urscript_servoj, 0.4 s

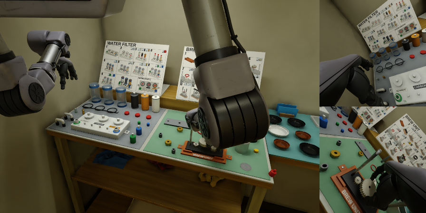R joints -35 16 98 -4 -27 15, 259 -385 61, 2 -14 -99, 100 -1 2, 26, tips 14 19 124, 23 75 125, 5 45 63, -12 43 55, -28 40 50. L joints -5 -12 117 -9 -74 -5, 436 224 236, 0 0 -100, -100 0 0, 96, tips 15 12 123, 26 -105 124, 5 -106 125, -16 -106 122, -40 -102 103. Torso joints 720. Base. Camera -415 -207 569, 88 2 -47, 3 -100 1
servoj([-0.6070, 0.2771, 1.7186, -0.0718, -0.4628, 0.2551]) # right
rq_move(185) # right
set_thumb([0.014, 0.019, 0.124]) # right
set_index([0.023, 0.075, 0.125]) # right
set_middle([0.005, 0.045, 0.063]) # right
set_ring([-0.012, 0.043, 0.055]) # right
set_little([-0.028, 0.040, 0.050]) # right
servoj([-0.0940, -0.2025, 2.0419, -0.1546, -1.2953, -0.0950]) # left
rq_move(0) # left
set_thumb([0.015, 0.012, 0.123]) # left
set_index([0.026, -0.105, 0.124]) # left
set_middle([0.005, -0.106, 0.125]) # left
set_ring([-0.016, -0.106, 0.122]) # left
set_little([-0.040, -0.102, 0.103]) # left
set_torso([0.720])
set_base([0.000, 0.000, 0.0000])

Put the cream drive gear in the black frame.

servoj([-0.5972, 0.2676, 1.6960, -0.0862, -0.4529, 0.2646]) # right
rq_move(227) # right
set_thumb([0.018, 0.040, 0.119]) # right
set_index([0.021, 0.053, 0.119]) # right
set_ring([-0.012, 0.043, 0.056]) # right
set_little([-0.027, 0.040, 0.050]) # right
set_base([0.000, 0.000, 0.0001])
